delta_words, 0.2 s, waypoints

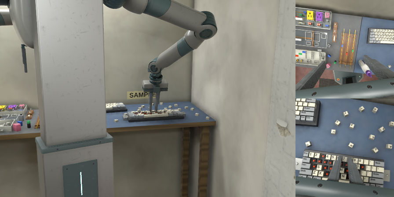R 31 489 1785, -6 95 30, 98 0 20, 21. L -547 262 1703, 0 100 0, 89 0 46, 128. Base. Camera 1334, 0 24 97, 100 0 0

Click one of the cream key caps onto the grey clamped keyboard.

R right 10 up 2 away 3 tipnear 11 tipright 3 open 1 L right 0 tipaway 0 B500500500
